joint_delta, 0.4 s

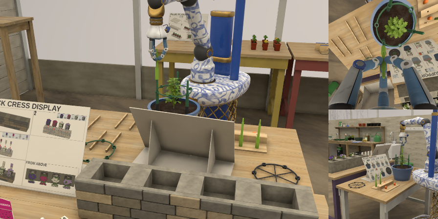R joints 17 19 25 78 -8 85 -53, 522 4 405, 0 0 -100, 50 87 -1, 4, tips 0 -10 146, 10 6 146, -8 5 146. Torso joints 484. Base. Camera 1725 886 769, -76 -53 -39, -57 82 0

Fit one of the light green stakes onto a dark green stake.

R501500499522500478501496t500513494i484489489m516491490 B500500500
